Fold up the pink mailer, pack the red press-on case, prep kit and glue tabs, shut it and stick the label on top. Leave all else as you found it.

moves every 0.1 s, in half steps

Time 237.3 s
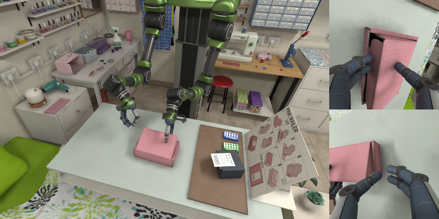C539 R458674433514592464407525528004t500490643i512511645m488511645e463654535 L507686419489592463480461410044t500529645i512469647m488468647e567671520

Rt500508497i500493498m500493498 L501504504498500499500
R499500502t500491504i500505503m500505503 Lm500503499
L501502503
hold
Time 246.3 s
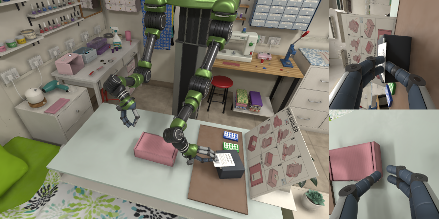C539 R458675433513592464407524528010t500486645i512513646m488513646e463655535 L563689390596521480480598504000t500508645i512493647m488493647e551638475

Lt500494498i500505498m500506498
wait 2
L501488504
L501478504
L498466506i500506498
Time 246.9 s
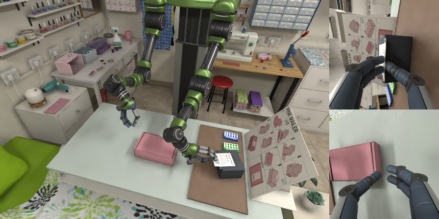C539 R458675433513592464407524528010t500486645i512513646m488513646e463655535 L563688390596521480480598504000t500508645i512493647m488494647e551638476

L494458506498502499500
L481456513497512497500m500504499
L469458519496524492500
L453462529497536489500i500502499
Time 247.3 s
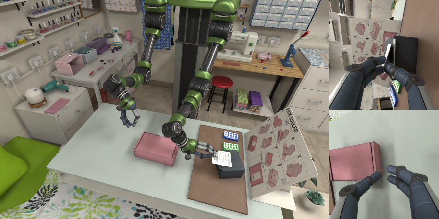C539 R458675433513592464407524528010t500486645i512513646m488513646e463655535 L560682391594519474481598504000t500507645i512495646m488495647e551644481

R503498499 L437464534498546487500i500503499m500504498
R515500486503498499500 L419470543501560490500
R529502469508498496500 L404474551506574495500
R539504456512496495500 L394480556513584500500
